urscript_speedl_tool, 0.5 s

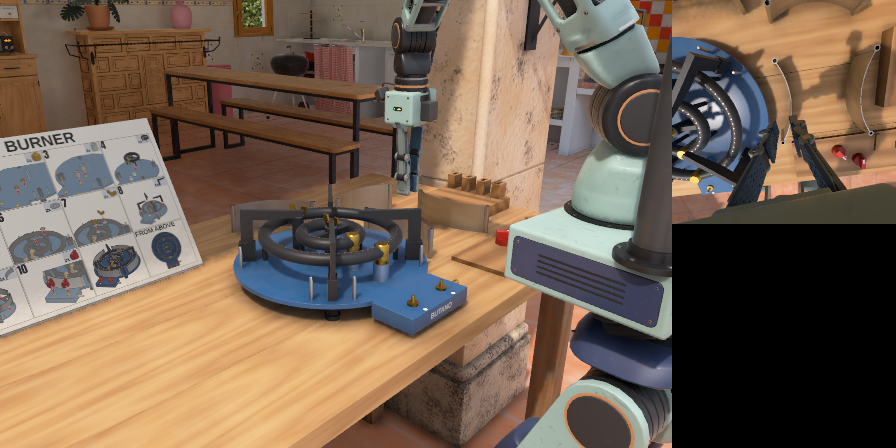R 145 324 1133, 1 100 -1, 60 0 80, 22. Base. Camera 462, 0 34 94, 100 0 0

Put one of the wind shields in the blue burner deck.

speedl(in_tool([0.024, 0.028, 0.083, 0.01, 0.01, 0.30]), a=5)
rq_move(215)
set_base([0.000, 0.000, 0.000])
